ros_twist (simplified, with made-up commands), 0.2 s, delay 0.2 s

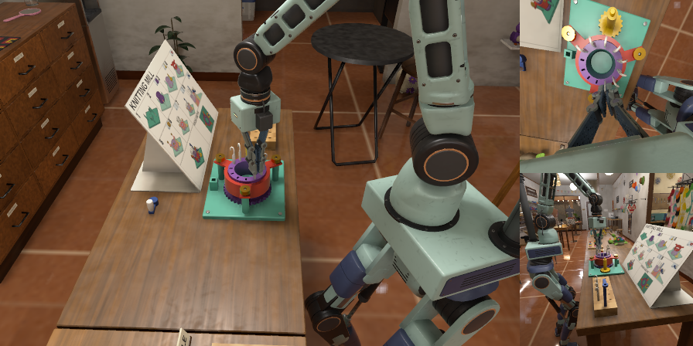R 313 -254 991, 0 -1 -100, -98 -18 0, 2. Base. Camera 532 463 1573, -24 -74 -63, -95 30 0

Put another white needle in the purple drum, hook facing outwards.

twist: {linear: {x: 0.000, y: 0.001, z: -0.002}, angular: {x: 0.01, y: 0.01, z: -0.01}}
gripper: {position: 0.005}
cmd_vel: {linear: {x: 0.000, y: 0.000}, angular: {z: 0.00}}
